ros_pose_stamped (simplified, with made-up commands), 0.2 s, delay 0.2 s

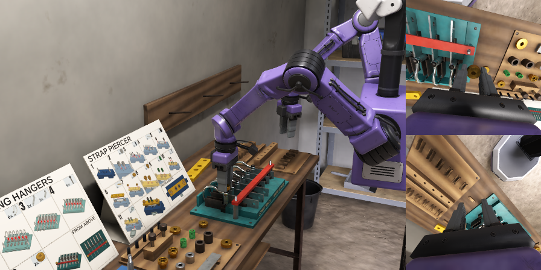R 394 -228 174, 4 -4 -100, -76 65 -6, 38. L 508 213 123, 2 0 -100, 11 99 0, 29. Base. Camera 90 1511 759, 34 -89 -32, -94 -35 -2
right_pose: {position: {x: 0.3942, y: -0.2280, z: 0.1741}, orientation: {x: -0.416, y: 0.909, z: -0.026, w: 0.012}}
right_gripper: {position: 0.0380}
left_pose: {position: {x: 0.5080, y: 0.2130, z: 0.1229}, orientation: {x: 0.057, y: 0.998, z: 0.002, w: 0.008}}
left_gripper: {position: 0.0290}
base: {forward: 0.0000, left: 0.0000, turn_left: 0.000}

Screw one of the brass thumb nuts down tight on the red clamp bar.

right_pose: {position: {x: 0.3943, y: -0.2282, z: 0.1740}, orientation: {x: -0.416, y: 0.909, z: -0.027, w: 0.013}}
left_pose: {position: {x: 0.4781, y: 0.2019, z: 0.1088}, orientation: {x: 0.056, y: 0.998, z: 0.001, w: 0.003}}
left_gripper: {position: 0.0194}
